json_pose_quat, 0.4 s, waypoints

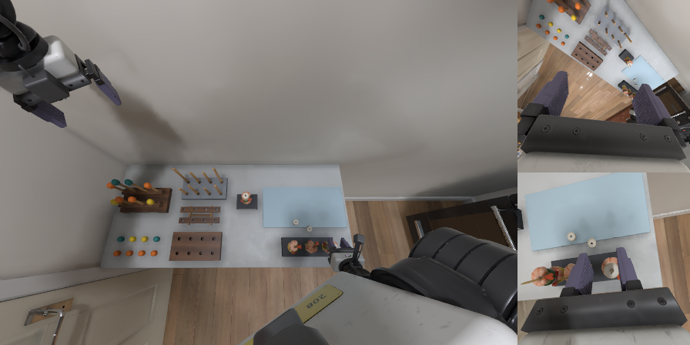R 68 -279 186, 57 -33 -76, -50 -87 0, 36. L 592 133 636, 0 0 -100, 0 -100 0, 94. Base. Head -30 69. Camera 208 -28 926, 31 -18 -93, -50 -86 0
{"right": {"position": [0.068, -0.279, 0.186], "rotation": [0.091, 0.905, -0.241, 0.338], "gripper": 0.036}, "left": {"position": [0.592, 0.133, 0.636], "rotation": [0.000, 1.000, 0.000, 0.000], "gripper": 0.094}, "base": [0.000, 0.000, 0.000], "head": [-0.526, 1.200]}

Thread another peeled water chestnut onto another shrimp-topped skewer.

{"right": {"position": [0.150, -0.255, 0.189], "rotation": [0.071, 0.931, -0.248, 0.260]}, "left": {"position": [0.593, 0.134, 0.637]}}
